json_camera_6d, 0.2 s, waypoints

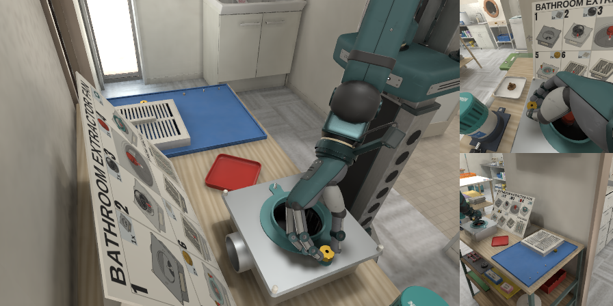R 146 146 451, 25 97 0, -96 25 -10, 15, tips 13 31 124, 21 61 125, 4 61 124. Base. Camera 496, 5 -77 -64
{"arm": {"position": [0.146, 0.146, 0.451], "rotation": [0.092, -0.027, -0.995, -0.965, 0.245, -0.096], "gripper": 0.015, "thumb": [0.013, 0.031, 0.124], "index": [0.021, 0.061, 0.125], "middle": [0.004, 0.061, 0.124]}, "base": [0.000, 0.000, 0.000]}

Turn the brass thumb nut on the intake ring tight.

{"arm": {"position": [0.147, 0.148, 0.450], "rotation": [0.213, 0.052, -0.976, -0.945, 0.263, -0.193], "gripper": 0.014, "thumb": [0.013, 0.030, 0.124], "index": [0.021, 0.062, 0.125], "middle": [0.004, 0.062, 0.124]}, "base": [0.001, 0.000, 0.000]}
